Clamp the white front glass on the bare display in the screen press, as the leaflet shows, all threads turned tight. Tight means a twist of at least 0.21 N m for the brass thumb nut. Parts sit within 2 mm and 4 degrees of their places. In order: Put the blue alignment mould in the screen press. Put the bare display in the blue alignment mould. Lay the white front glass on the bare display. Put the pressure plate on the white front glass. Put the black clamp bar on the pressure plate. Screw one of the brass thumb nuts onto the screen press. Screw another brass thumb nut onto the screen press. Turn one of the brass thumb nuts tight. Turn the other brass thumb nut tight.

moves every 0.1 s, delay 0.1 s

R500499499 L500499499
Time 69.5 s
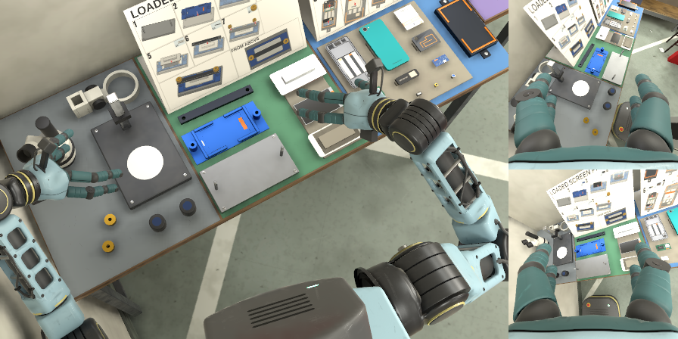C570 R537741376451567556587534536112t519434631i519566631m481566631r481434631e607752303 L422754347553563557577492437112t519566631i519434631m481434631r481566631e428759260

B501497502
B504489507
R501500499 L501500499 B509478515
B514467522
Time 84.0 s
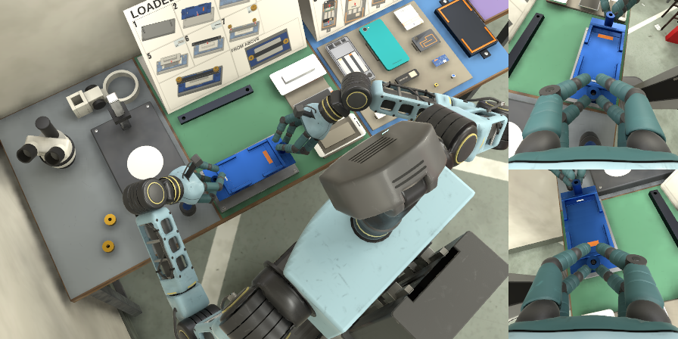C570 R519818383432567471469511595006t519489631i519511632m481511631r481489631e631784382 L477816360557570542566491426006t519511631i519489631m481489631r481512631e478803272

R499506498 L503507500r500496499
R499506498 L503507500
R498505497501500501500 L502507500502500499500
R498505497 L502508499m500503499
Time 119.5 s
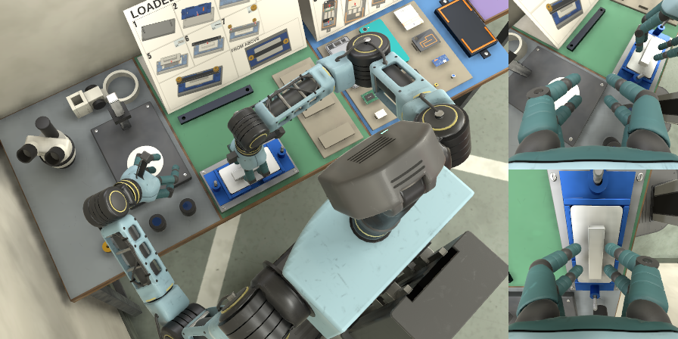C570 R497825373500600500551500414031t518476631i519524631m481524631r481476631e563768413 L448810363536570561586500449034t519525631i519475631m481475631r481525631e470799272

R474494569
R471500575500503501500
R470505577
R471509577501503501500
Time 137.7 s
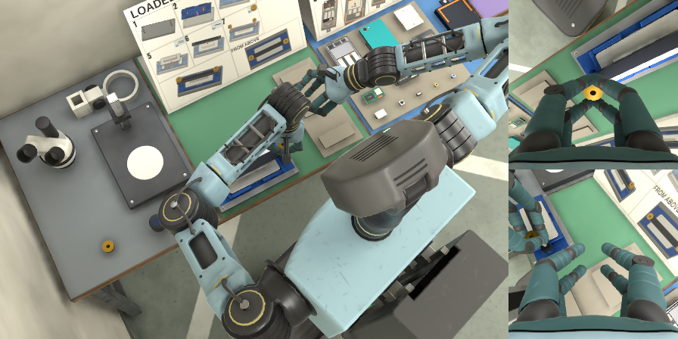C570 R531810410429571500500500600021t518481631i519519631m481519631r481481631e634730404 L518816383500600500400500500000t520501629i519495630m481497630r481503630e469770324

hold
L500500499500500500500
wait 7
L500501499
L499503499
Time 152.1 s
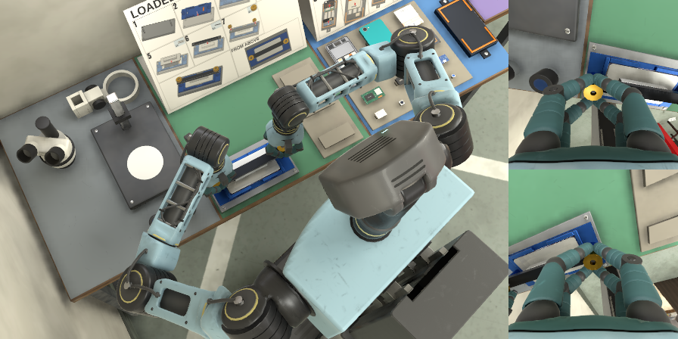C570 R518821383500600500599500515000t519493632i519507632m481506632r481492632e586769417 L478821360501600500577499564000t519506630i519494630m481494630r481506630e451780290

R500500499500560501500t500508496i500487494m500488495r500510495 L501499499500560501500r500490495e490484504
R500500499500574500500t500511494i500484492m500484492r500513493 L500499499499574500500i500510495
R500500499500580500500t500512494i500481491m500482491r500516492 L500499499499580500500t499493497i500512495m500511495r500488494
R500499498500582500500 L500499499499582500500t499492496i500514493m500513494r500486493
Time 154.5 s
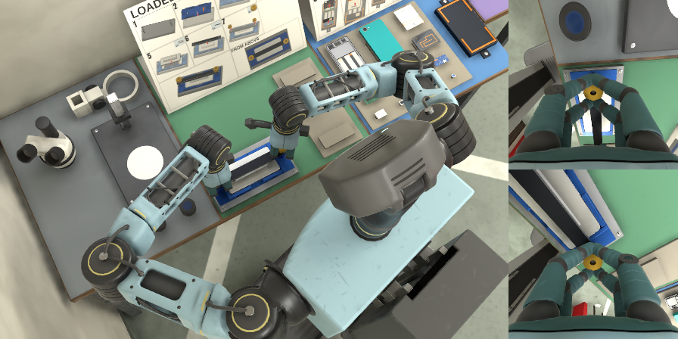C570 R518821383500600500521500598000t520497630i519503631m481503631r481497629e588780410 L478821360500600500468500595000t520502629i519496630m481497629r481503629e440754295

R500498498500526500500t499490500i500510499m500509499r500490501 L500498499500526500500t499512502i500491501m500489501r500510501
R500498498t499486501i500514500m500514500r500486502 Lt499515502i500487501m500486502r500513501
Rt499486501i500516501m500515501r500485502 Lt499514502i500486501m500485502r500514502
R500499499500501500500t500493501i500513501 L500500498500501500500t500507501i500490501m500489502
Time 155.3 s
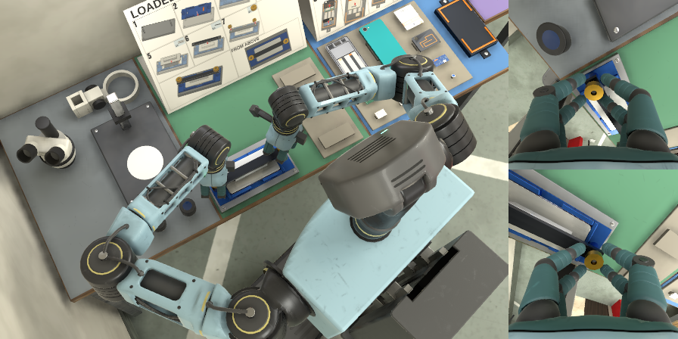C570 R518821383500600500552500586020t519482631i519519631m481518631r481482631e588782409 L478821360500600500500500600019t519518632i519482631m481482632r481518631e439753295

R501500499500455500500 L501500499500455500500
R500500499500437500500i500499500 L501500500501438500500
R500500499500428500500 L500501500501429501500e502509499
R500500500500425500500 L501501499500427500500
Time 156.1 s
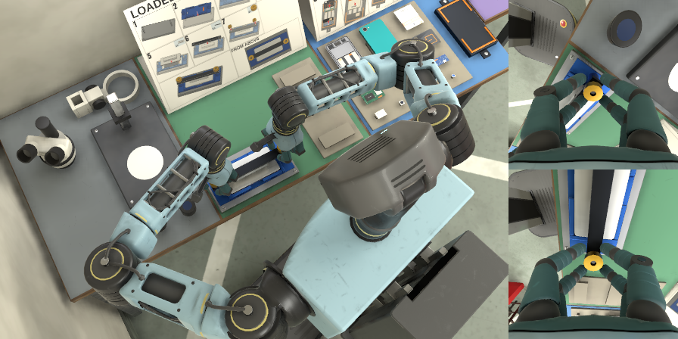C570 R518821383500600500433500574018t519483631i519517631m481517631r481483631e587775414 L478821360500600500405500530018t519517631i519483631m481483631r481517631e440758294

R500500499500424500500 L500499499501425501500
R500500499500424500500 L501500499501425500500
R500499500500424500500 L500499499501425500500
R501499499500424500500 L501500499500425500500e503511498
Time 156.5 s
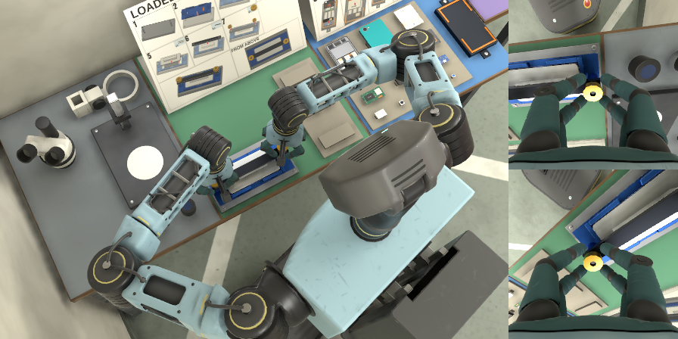C570 R518821383500600500400500491018t519483631i519517631m481517631r481483631e586769417 L478821360500600500418500443018t519517631i519483631m481483631r481517631e441762293

R501499499500424500500 L500500499500425500500
R501499499500424500500 L501500500500425500500
R500499499500425500500e496486506 L500499499501425500500
R500500499501425500500 L501499499501425501500
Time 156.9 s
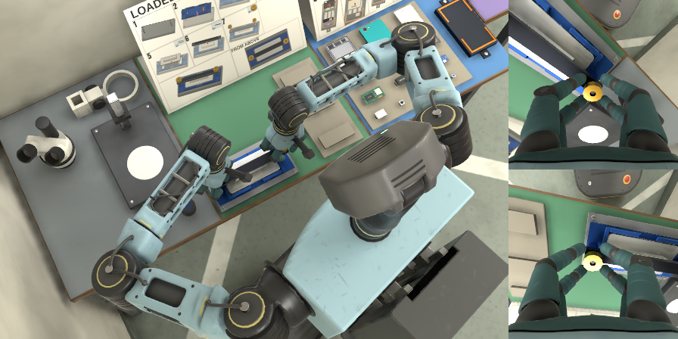C570 R518821383500600500431499427018t519483631i519517631m481517631r481483631e586767418 L478821360500600499475499403018t519517631i519483631m481483631r481517631e442765293

R500500500501424500500 L501500499501425501500
R501500500501424500500 L500500499500425501500
R501499500500424500500t500505500i500495500m500495500r500505500 L500500499500425500500t500495500i500506500m500506500r500495500e506513498
R501499499500424500500 L500500499500425500500
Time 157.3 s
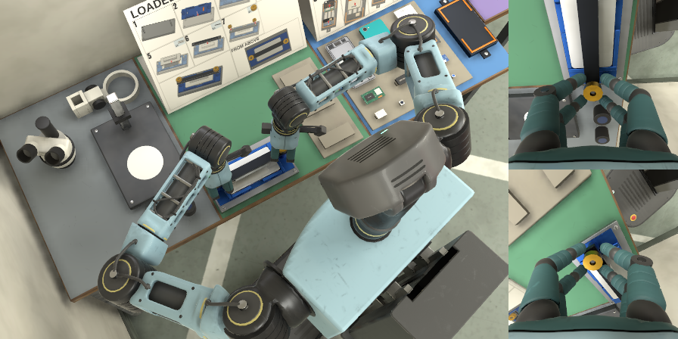C570 R518821383499600500516500401017t519484631i519517631m481517631r481483631e585762420 L478821360500600499561500421017t519516631i519483631m481484631r481516631e445770292

R500499499500424500500i500495500 L501500499501425500500t500495500i500506500m500506500r500495500
R500499499501424500500t500505500i500495500m500495500r500505500 L501499499501425501500t500495500i500506500m500506500r500495500
R500500499501428500500t500505500i500495500m500495500r500505500e495489503 L501499499501429501500t500495500i500506500m500506500r500495500
R500500499501450500500t500505500i500495500m500495500r500505500 L500499499500450501500t500495500i500506500m500506500r500495500
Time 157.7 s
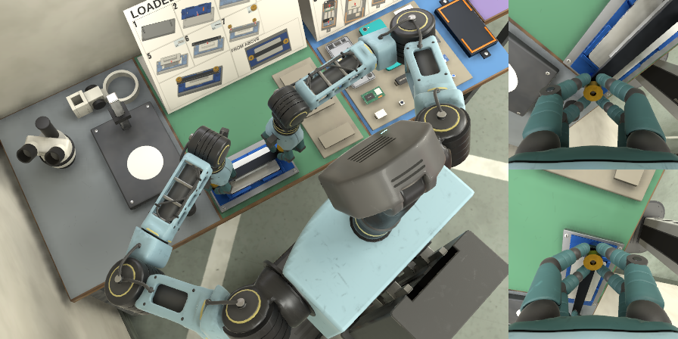C570 R518821383500600500583500444005t519490631i519511631m481511631r481489631e584759421 L478821360500600500599500490003t519510631i519491632m481491632r481510631e447775291

R500499499500478500500t500505500i500500499m500495500r500505500 L500500499500478500500t500500499i500501500r500495500
R501499499500514500500t500504500i500501500m500495500r500505500 L500500499500513500500t500499499i500502499m500503499r500499499
R501499499500541500500t500501499i500496498m500498499r500502499 L501500499500541500500t500494498i500508497m500509496r500493497e493489502
R501500499500561500500t500505498i500489497m500492497r500507497 L501500499500562500500t500490497i500513494m500513493r500488494
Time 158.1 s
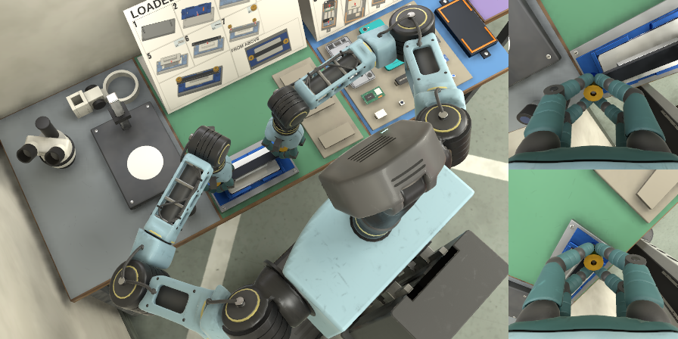C570 R518821383500600500586500449000t519494631i519510631m481508632r481493631e583758421 L478821360500600500600500495000t519508631i519493631m481494631r481508631e448775291

R501500499500572500500t500508496i500484494m500487494r500512494 L501499499500572500500t500491496i500514493m500514493r500487494
R500499499500577500500t500510496i500485494m500486493r500514493 L500499499500577499500t500491496i500516492m500514492r500486493
R500499499500579500500t500510495i500485492m500485492r500515492e502509497 L500499499500579499500t500491495i500517491m500516491r500484492
R500499499500580500500t499511495i500484492m500484492 L500499499500580499500
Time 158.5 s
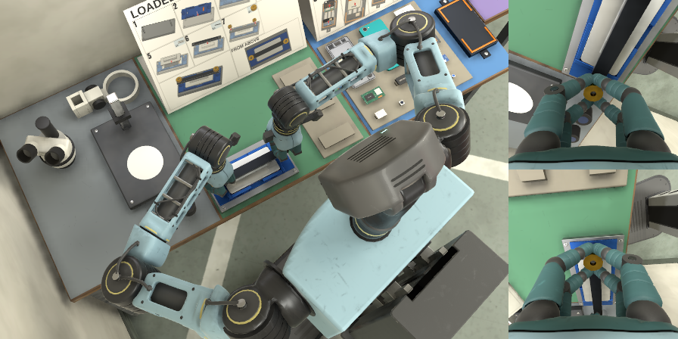C570 R518821383500600500524500403000t519494631i519506631m481506631r481495630e584762420 L478822360500600500566500425000t519505630i519494631m481496631r481507631e445771291

R500499499500580500500 L501499498500580500500m500515492
R500499499500580500500 L501499498500580500500e493483504
R500499499500580501500 L501499498499580500500
R500499499500580501500 L501499499499580500500r500487493
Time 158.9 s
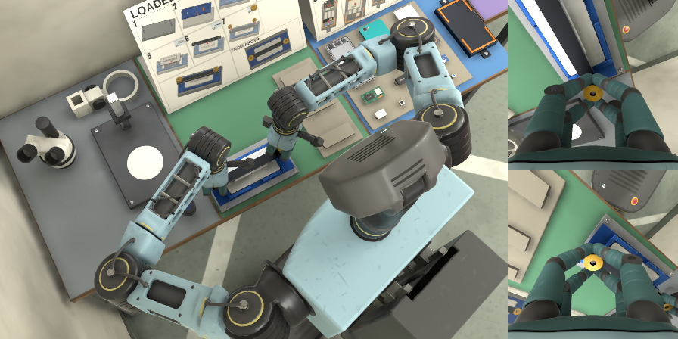C570 R518821383500600500441500419000t519494631i519505630m481506631r481495630e585765419 L478822360500600500486500401000t519505630i519494631m481498630r481504630e443766292

R501499499500580501500 L501499499499579500500
R501499499500580500500 L501498499500579500500
R501499499500580500500e502511494 L501498498500580500500
R500499498500579500500 L501499498500580500500
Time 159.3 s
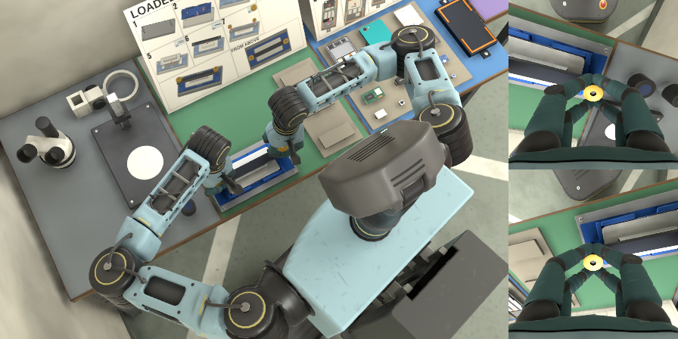C570 R518821383500600500402500481000t519494631i519505630m481506631r481495630e586769417 L478822360500600500422500437000t519505630i519494631m481498630r481505630e442763293

R500499498500579501500 L501499498499580500500
R501499498500579501500i500485492 L500499498499580500500
R501499499500580501500 L500498498500580500500e497486504
R500499498500580500500 L500498498500580500500
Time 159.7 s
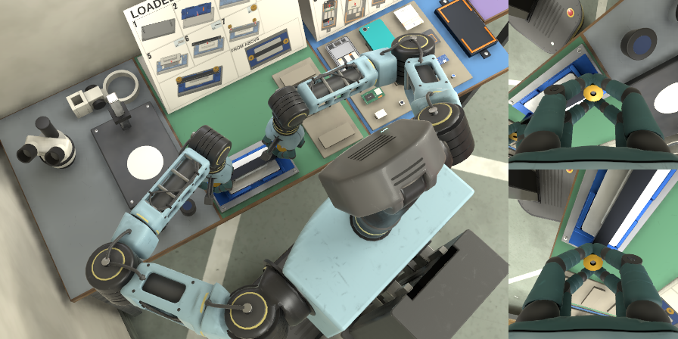C570 R518821383500600500421500562000t519494631i519505630m481506631r481495630e587773415 L478822360500600500402500518000t519505630i519494631m481498629r481505630e441759294

R500499498500580500500e501515491 L500498498500580500500
R500499498500580500500 L500498498500579500500
R500499499500580500500 L500498498500579500500
R500499498500580500500 L500498499500579500500
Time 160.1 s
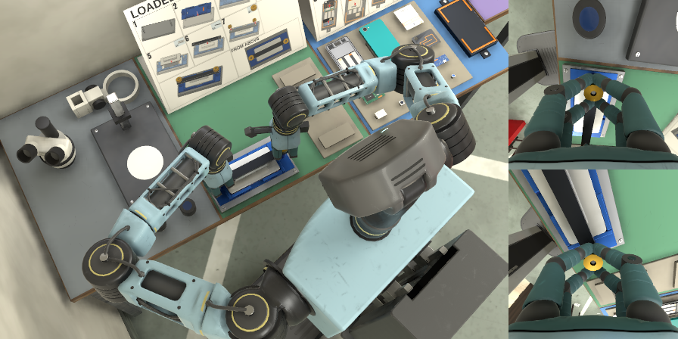C570 R518822383500600500496500600000t519494631i519505630m481506631r481495630e588778412 L478822360500600500450500587000t519505630i519494631m481499629r481505630e440755295

R500499498500576500500t500508497i500489495m500488495r500511495 L500498499500576500500t499492496r500487493
R500499498500558500500t500502499i500497499m500496499r500503499 L500498499500558500500t499496498i500510494m500506496r500492496
R500499499500536500500t500493500i500507500m500506500r500493500 L500498499500536500500t499505500i500498498m500494500r500503499
Rt500489500i500511500m500510500r500488501 L500498499500517500500t500511501i500490500m500485502r500511501
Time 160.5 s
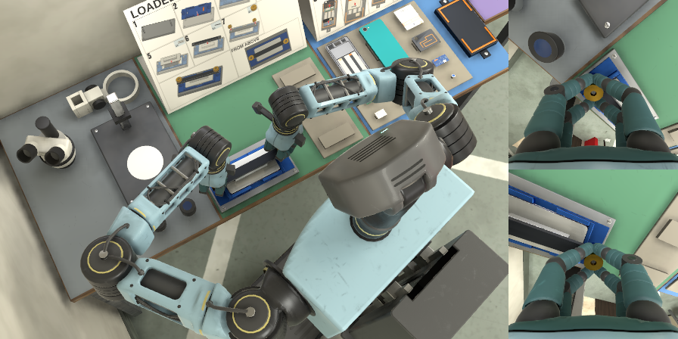C570 R518821383500600499569501572000t519493631i519507631m481508631r481494631e588784407 L478822360500600500527500596000t519506630i519493631m481498629r481506630e439752296

Ri500511500m500510499 L500498499500507500500t500512501i500489500m500484502r500512501
R501499499i500510500m500508499r500490500 Lt500510501i500489501m500484502r500512501
Ri500505500m500503500r500496500 Lt500504501i500495501m500492501r500505501
Ri500501500r500499500 Li500499500m500498500
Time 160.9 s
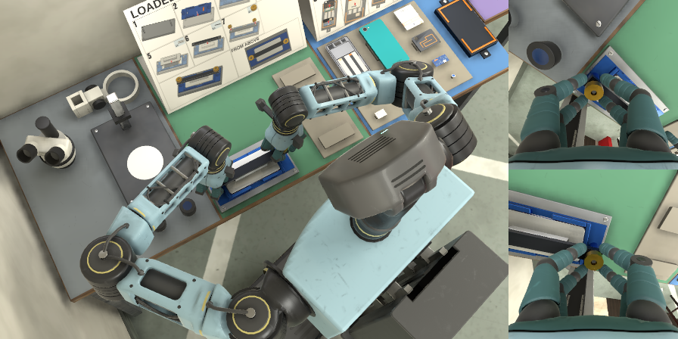C570 R518821383500600500573500569018t519483631i519518631m481517631r481482631e588785406 L478821360500600500533500595020t519518631i519482631m481481631r481518631e439752296

Lt500499500r500499500
R500500499501487500500e499494505 L501500499500487500500m500502500e500499501
R500500499501465500500 L501500499500464500500
R500500499501442500500 L500500499500442500500
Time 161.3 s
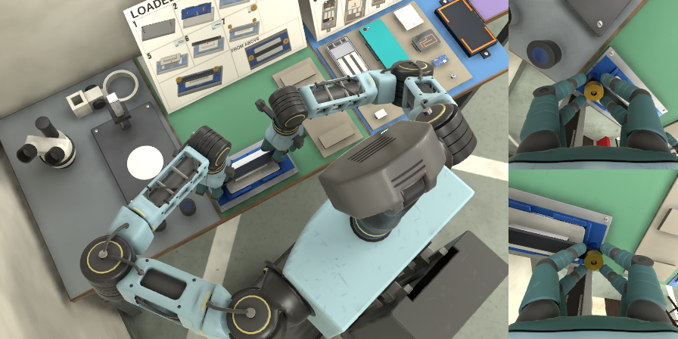C570 R518821383500600500569500573018t519483631i519517631m481517631r481483631e588784407 L478821360500600500527500596019t519518631i519483631m481482631r481518631e439752296

R501499499500429500500 L500500499500428500500
R501499499500423500500 L500500499500422501500
R501499499500421500500 L500499499500420501500e501509498
R501499500500421500500 L501499499500420501500
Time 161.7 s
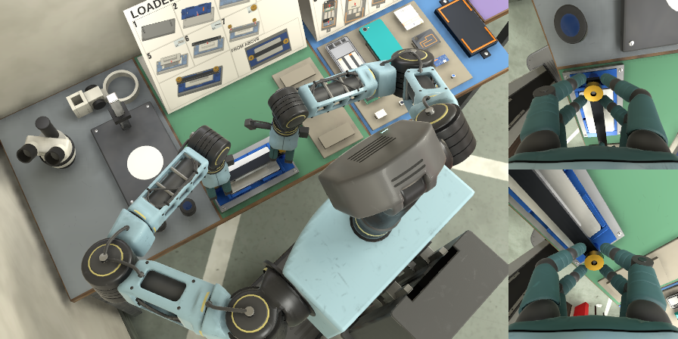C570 R518821382500600500501500600018t519483631i519517631m481517631r481483631e588779411 L478821360500600499454500589018t519517631i519483631m481483631r481517631e440754295

R501499500500420500500e498481513 L501499500501420501500
R500499500500421500500 L501500499501420500500
R500500500500420500500 L501500499501420500500
R500500499500421500500 L500500499500420500500
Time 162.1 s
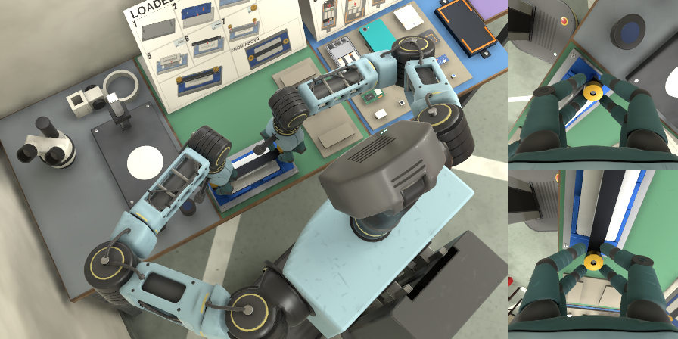C570 R518821383499600500418499558018t519483631i519517631m481517631r481483631e587773415 L478821360500600500401500512018t519517631i519483631m481483631r481517631e440758294

R501500499500420499500 L500499499500420500500e503510498
R501499499500421499500 L501500499500419500500
R501499499500420500500 L501499499501419500500
R500499499500420500500 L501500499501420501500
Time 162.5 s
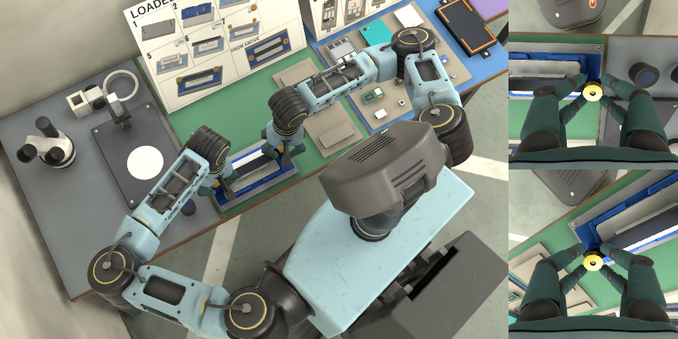C570 R518821383500600500401500486018t519483631i519517631m481517631r481483631e586769417 L478821360500600499420500440018t519517631i519483631m481483631r481517631e441761293

R500499499500420500500 L500499499500420501500
R500500499501421500500 L500500499500420500500
R501500500501421500500e496485506 L500500499500420500500e505513498
R501500500501421500500 L501500499501420500500
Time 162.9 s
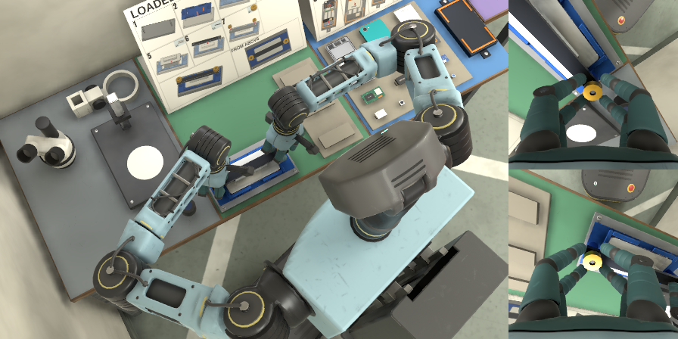C570 R518821382499600500446500416018t519483631i519517631m481517631r481483631e585766419 L478821360500600499494499400018t519517631i519483631m481483631r481517631e443766292

R501499500501420500500 L500499499501420501500
R500499499500420500500t500505500i500496500m500495500r500505500 L501499499501420501500t500495500i500504500m500505500r500495500
R500499499500420500500 L500500499500420501500e507514498
R500499499500420500500t500505500i500496500m500495500r500506500 L501500499500420500500t500495500i500504500m500506500r500495500
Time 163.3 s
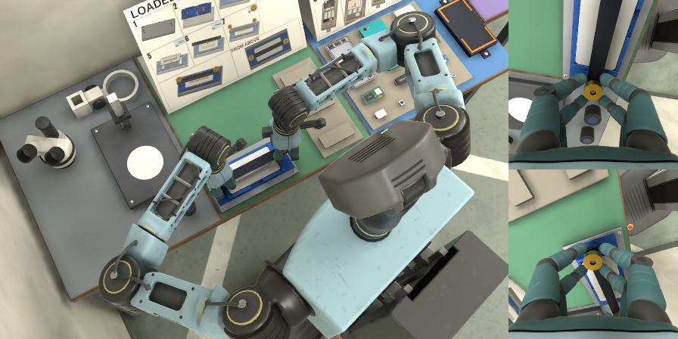C570 R518821383499600500529500404014t519485631i519516631m481515631r481485631e584761420 L478821360500600500572500431015t519515631i519484631m481485631r481516631e445770291

R501499499501421500500t500505500i500496500m500495500r500506500 L500500499501420500500t500495500i500504500m500506500r500495500
R501499499501435500500t500505500i500496500m500495500r500505500 L501500499501434500500t500495500i500504500m500506500r500495500
R501500499501461500500t500505500i500496500m500495500r500506500 L501500499500460501500t500495500i500504500m500506500r500495500
R500500499500495500500t500505500i500496500m500495500r500506500 L501499499500495501500t500495500i500504500m500505500r500495500
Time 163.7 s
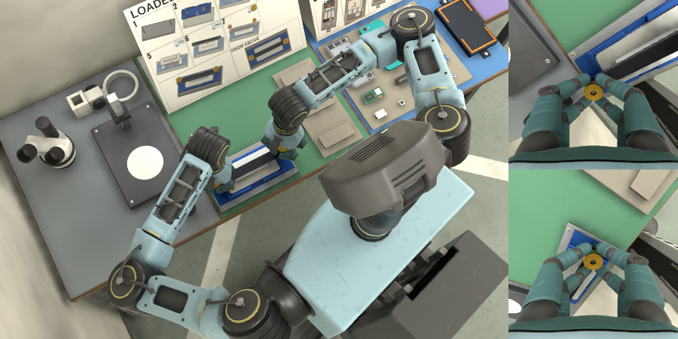C570 R518821383499600500591501458003t519492631i519511631m481509631r481491631e583758421 L478821360500600500600500508004t519509631i519489631m481492631r481509631e448776290

R500500499500528500500i500496501m500495500 L500499499500528500500t499500500i500505500m500501500r500495500
R500500499500553500500i500496501r500500499 L500499499500553500500t500501500i500505500
R501500499500568500500t499504498i500496498m500494497r500506497e501507498 L500500499500568500500i500506500m500500499e491484503
R500499499500575500500t499509496i500490495m500488494r500513494 L500500499500575500500t500495498i500505498m500508497r500494497
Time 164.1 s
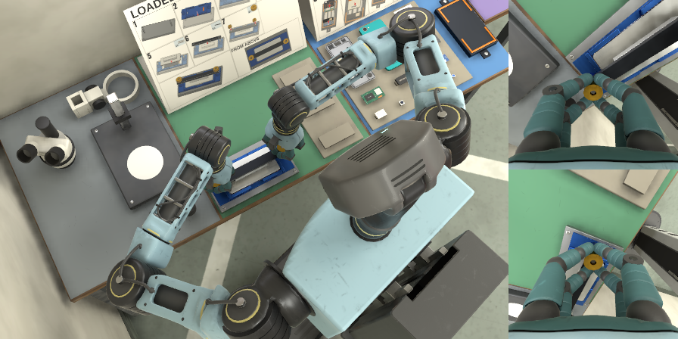C570 R518821383500600500573500432000t519494632i519508632m481507632r481493632e584759421 L478821360500600500597500478000t519508631i519492631m481492632r481507632e447775291

R500499499500578500500t500513494i500485492m500482491r500519491 L500500499500578500500t500490496i500510494m500514494r500488494
R500499498499579500500i500485492m500482491 L500499499499579499500t500487495i500515491m500519491r500483491
R501499498499580500500 L500499499499579499500
R501499498500580500500 L500499499499579499500e493483504
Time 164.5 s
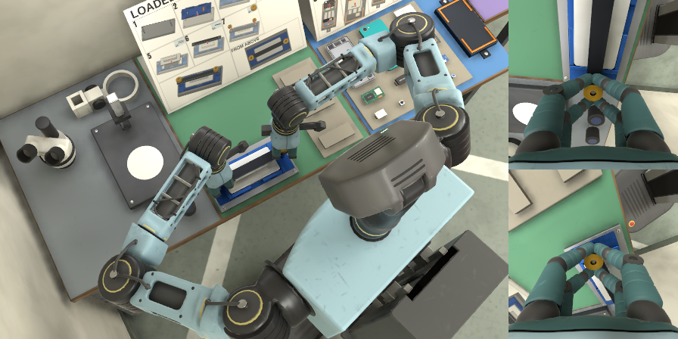C570 R518822383500600500488500401000t519495631i519507631m481504631r481498630e585763420 L478821360500600500539500408000t519504630i519493631m481495631r481506631e444768292

R501499498500580500500m500485492 L500499499500580500500
R501499498500579500500 L501499499500580500500
R501499498500579500500 L501499499500580500500
R500499498500580500500e502511495 L501499499500580499500
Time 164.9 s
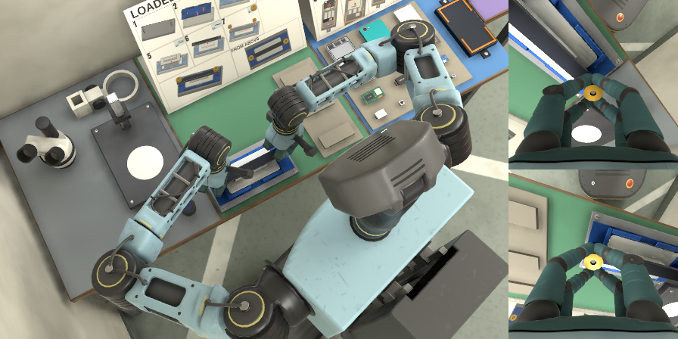C570 R518822383500600500423500436000t519496631i519507631m481504631r481498630e585766419 L478822360499600500465500406000t519504630i519493631m481495631r481506631e442765293

R500499498500580500500 L500499498500580499500
R500499498500580501500 L500499498500580500500
R500499498500580501500 L500499498500579500500m500517491r500483491
R500499498500580501500 L501499499499579500500e497486505
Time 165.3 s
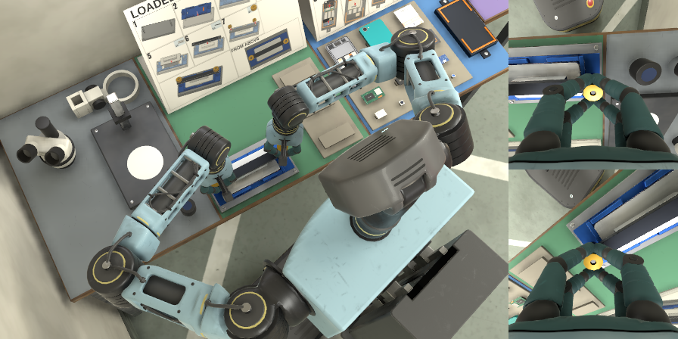C570 R518822383500600500401500517000t519496631i519507631m481504631r481498630e586770417 L478822360500600500406500466000t519504630i519493631m481495631r481506631e441761293

R500499498500580500500 L501499499499579500500
R500499498500579500500 L501499499499580500500
R500499498500579500500e501515491 L500499498500580500500
R500499498500579501500 L500499498500580500500
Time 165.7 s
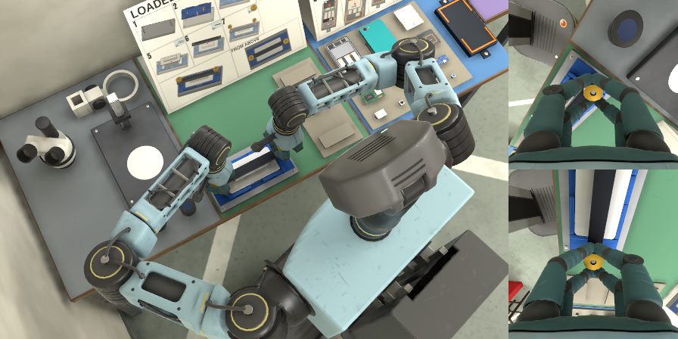C570 R518822383500600500458500591000t519496631i519507631m481504631r481498630e587776413 L478822360500600499418500558000t519504630i519493631m481495631r481506631e440756295

R500499499500580501500 L500499498500580500500
R500499499500580501500 L500498498500580500500
R500499499500580500500 L500498499500580500500e499488504
R500499499500568500500t499509495i500487493m500487492r500512493 L500499499500568500500t499493496i500513493m500514492r500485492
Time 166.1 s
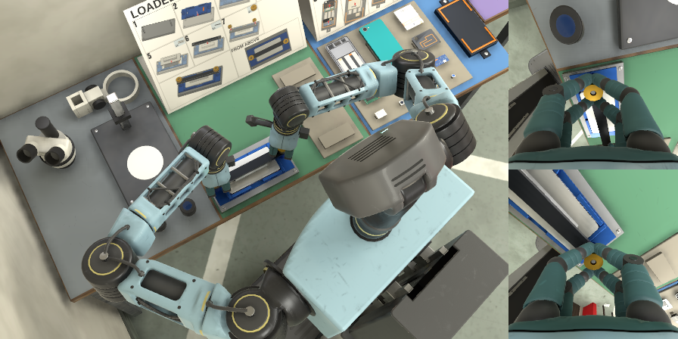C570 R518822383499600499531501595000t519496631i519507631m481504631r481498630e588780410 L478822360500600500480500598000t519504630i519493631m481495631r481506631e440754295

R500499499500547500500t499500498i500496497m500497497r500501498 L500499499500547500500t499501499i500504497m500504497r500495496
R500498499501526500500t499491500i500506500m500509500r500489501 L500499499500525500500t500510500i500494499m500492499r500506499
Rt499488500i500510500m500512500r500485501 Lt500512501i500490500m500488500r500510500
R500498499t499488501i500511501m500514501r500484502 Lt500512501m500488501
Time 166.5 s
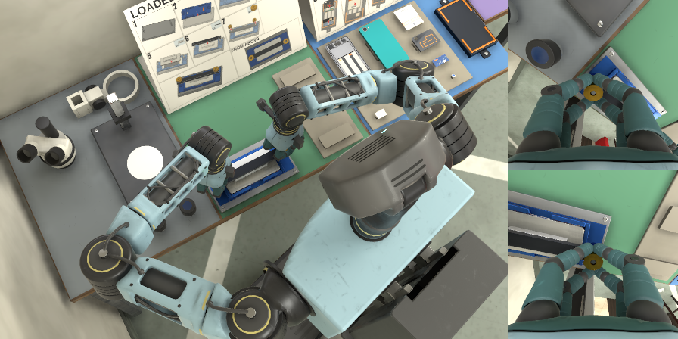C570 R518821383499600500575501566006t519489631i519510630m481510630r481491630e588784407 L478821360500600500531500595006t519512630i519489630m481491630r481511631e439751296

Rt500493501i500510501m500509501r500488501 L500499499500501500500i500493501m500490501r500507501
Rt500498500i500504500m500504500r500495500 Lt500502500i500497501m500496500r500503500
Ri500501500m500501500r500499500 Lm500499500
R501500499500495500500i500499500m500499500r500502500 L501499499500496500500
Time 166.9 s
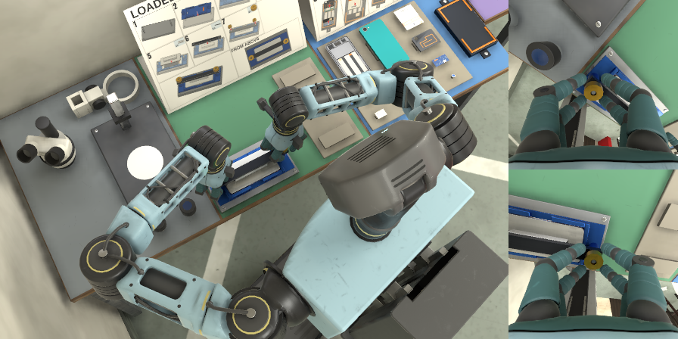C570 R518821383500600500575500566020t518482631i519519631m481518631r481481631e588784407 L478821360500600500532500595019t519518631i519483631m481482631r481517631e439751296

R501500499500475500500 L501499499500476500500
R500499499500452500500i500499500r500501500e498486512 L501500499500453500500
R500499499500434500500 L500500499500434500500
R500499500500425500500 L500500499500424500500
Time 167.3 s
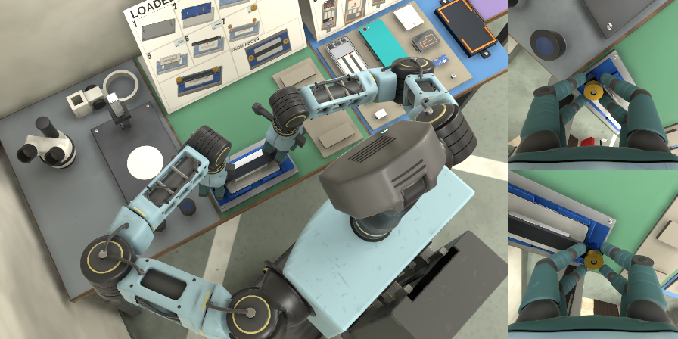C570 R518821383500600500545500589019t518483631i519518631m481517631r481483631e588781409 L478821360500600500495500600019t519517631i519482631m481483631r481517631e439753296

R501500499500421500500 L500500499500421501500e501508498
R501500499500420500500 L501499499500420501500
R501499499500420500500 L501500499500420501500
R501499499500420500500 L501499499501420500500
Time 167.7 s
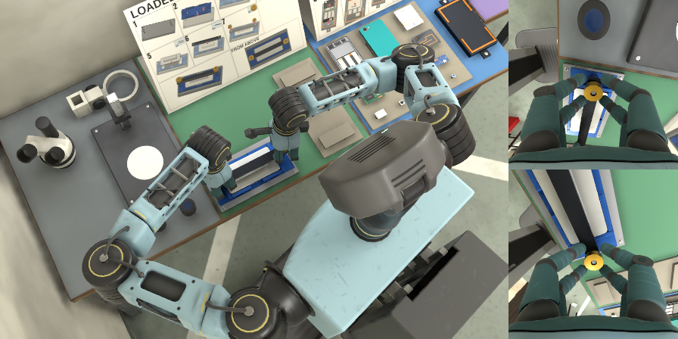C570 R518821382499600500472500596019t518483631i519517631m481517631r481483631e588777412 L478821360500600499428500570019t519517631i519482631m481483631r481517631e440755295

R501499500500420500500 L500500499501420500500
R500500499500420500500e496483510 L501499499501420500500e502510497
R500500500500420500500 L501500499500420500500
R500500500501420500500 L501500499500420500500
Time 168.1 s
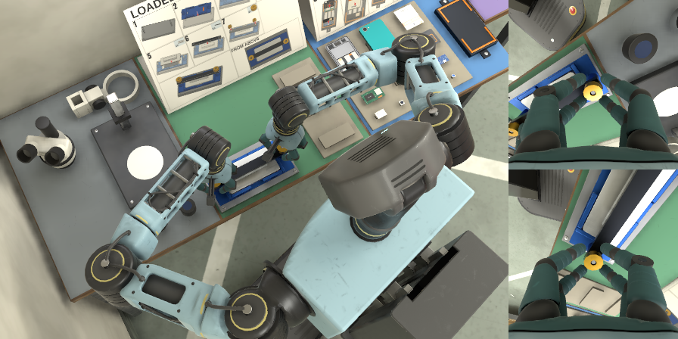C570 R518821382499600500405500531019t518483631i519517631m481517631r481483631e587771416 L478821360500600500402500480019t519517631i519482631m481483631r481517631e441759294

R501499500501420500500 L500500499500420500500
R501499499501419500500 L500499499500420501500
R500499499500419499500 L500499499500420501500
R500499499500419499500 L501500499500420500500e504512498
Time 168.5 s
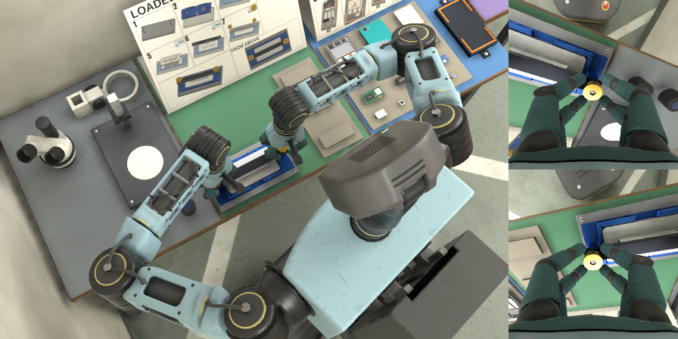C570 R518821383499600500410499456019t518483631i519517631m481517631r481483631e586768418 L478821360500600499443499418019t519517631i519482631m481483631r481517631e442762293

R500499499500420499500 L501500500501420500500
R500499499500420500500e496485506 L500500500501420500500
R501500499500420500500 L501500499501420501500
R501500499500420500500t500505500i500496500m500495500r500505500 L500499499500420501500t500495500i500505500m500505500r500495500
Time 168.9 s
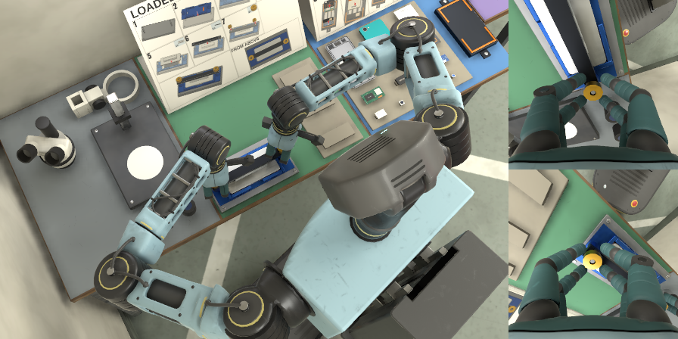C570 R518821382500600500486500401019t518483631i519517631m481517631r481483631e584763420 L478821360500600500536500407019t519517631i519482631m481483631r481517631e443768292

R501500499501420500500 L501500499500420501500
R500499499501420500500i500496500m500495500r500505500 L500500499500420500500i500506500m500505500r500495500
R500499499500420500500t500505500i500496500m500495500r500505500 L501500499501420500500t500495500i500506500m500505500r500495500e508515497
R500499499500424500500t500505500i500496500m500495500r500505500 L500499499501424501500t500495500i500506500m500505500r500495500
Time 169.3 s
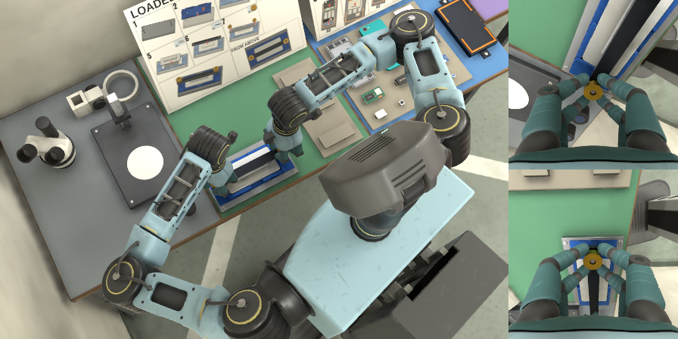C570 R518821382500600500558500418010t518487631i519514631m481512631r481487631e584760421 L478821360500600499590500457009t519513631i519487631m481487631r481512631e445772291

R501499500500446500500t500505500i500496500m500495500r500505500 L500499499501447501500t500495500i500506500m500505500r500495500
R501499500500476500500t500505500i500496500m500495500r500505500 L501500499500476501500t500495500i500506500m500505500r500495500
R501499499500512500500t500504500i500496500m500495500r500505500 L501500498500513500500t500495500m500505500r500495500
R500500499500541500500i500496500r500501500 L500500498500541500500t500498499i500505498m500504498r500496498
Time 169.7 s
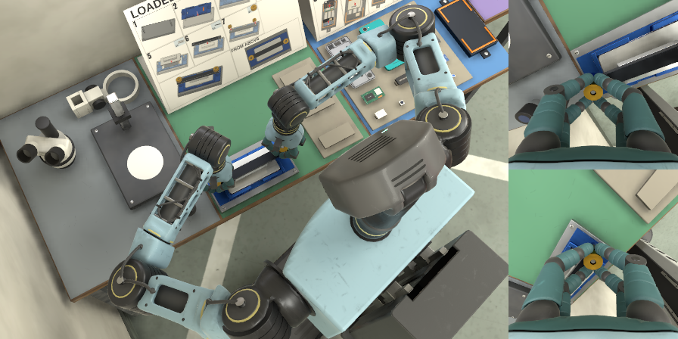C570 R518821383500600500592500460000t519493631i519510631m481508631r481492632e583758422 L478821360500600500600500509000t519507631i519493632m481492631r481507631e447775291

R500500499500562500500t500502499i500498499m500497498r500504498 L500500499500561500500t500495497i500511494m500510495r500491495
R501500499500572500500t500507497i500491496m500490495r500511495e502507498 L500500499500572500500t500489494i500519490m500517491r500482491
R500499498500577500500t500511495i500486493m500484492r500517492 L501499499500577500500i500518491m500517492
R501499498500579500500t500512494i500484492m500482491r500518491 L501498498500579500500e491481504
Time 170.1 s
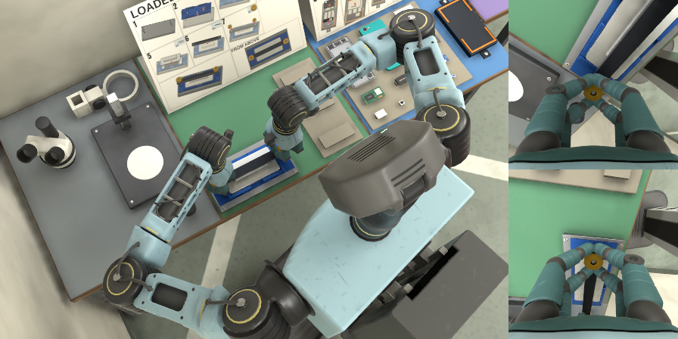C570 R518821383500600500542500409000t519495631i519507630m481506631r481495631e584760421 L478822360499600500580501440000t520503629i519497630m481497629r481503630e445771291

R500499498500580500500 L501498498499580499500
R501499499500580500500 L501499499499580500500m500513493
R501499499500580500500 L501499499499580500500t499493497
R501499498500580500500 L501499498500580500500
